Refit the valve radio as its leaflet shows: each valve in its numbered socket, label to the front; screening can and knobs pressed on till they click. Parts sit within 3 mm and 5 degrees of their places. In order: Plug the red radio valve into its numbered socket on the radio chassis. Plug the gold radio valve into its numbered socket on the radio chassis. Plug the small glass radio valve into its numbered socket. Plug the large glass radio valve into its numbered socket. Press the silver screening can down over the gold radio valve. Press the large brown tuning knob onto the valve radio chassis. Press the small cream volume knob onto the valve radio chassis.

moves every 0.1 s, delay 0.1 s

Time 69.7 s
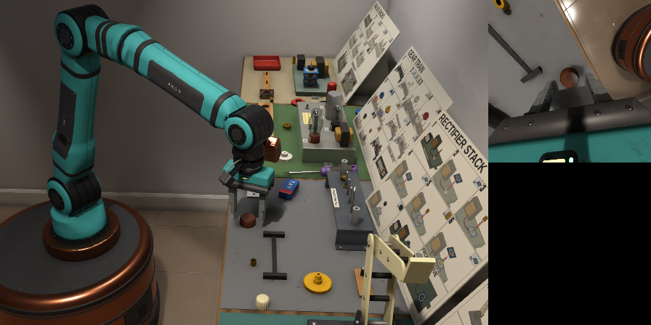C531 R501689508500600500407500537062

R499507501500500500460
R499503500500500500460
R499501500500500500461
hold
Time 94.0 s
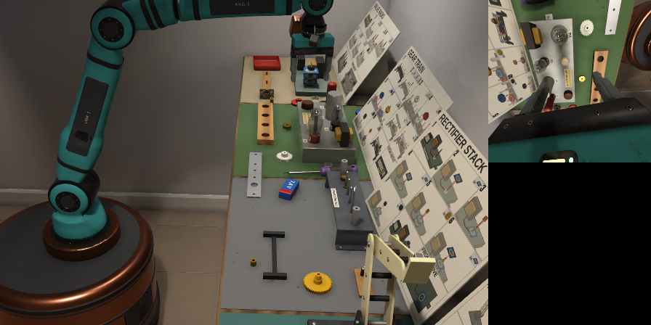C531 R543638610500600500401500487084

R470481501
R478488501
hold
R494496501
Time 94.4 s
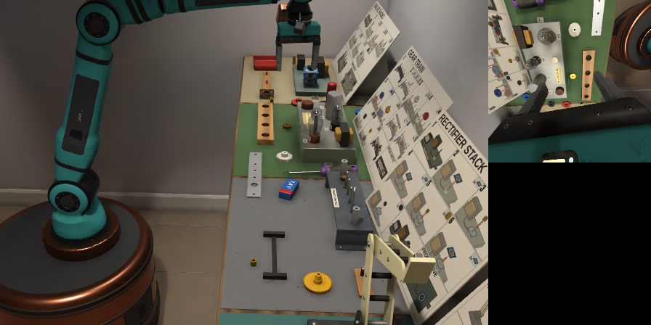C531 R535633610500600500401500487090

hold
R498498501
hold
hold
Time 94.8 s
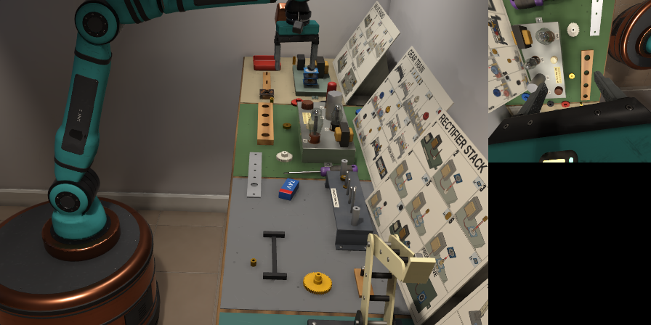C531 R535633610500600500401500487090

hold
hold
hold
hold
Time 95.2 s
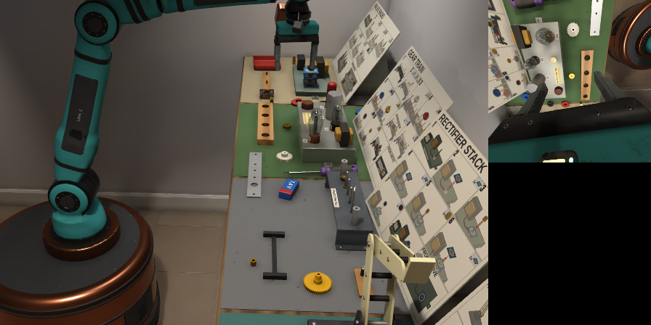C531 R535633610500600500401500487090

hold
hold
hold
hold
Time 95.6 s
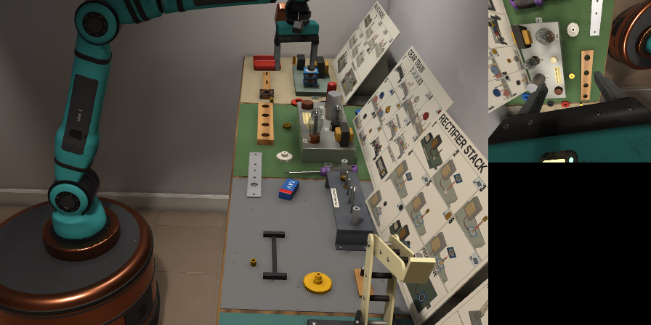C531 R535633610500600500401500487090

done
